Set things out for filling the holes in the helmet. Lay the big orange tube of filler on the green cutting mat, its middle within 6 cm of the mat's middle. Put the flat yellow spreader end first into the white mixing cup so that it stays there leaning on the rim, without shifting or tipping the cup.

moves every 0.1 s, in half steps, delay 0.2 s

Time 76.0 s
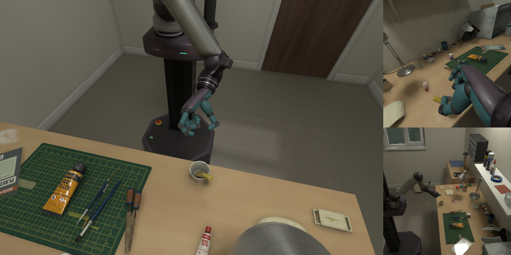C547 R506609344527567431408495460028t516517607i516577608m506544574r490540566l478539560e466509410

done
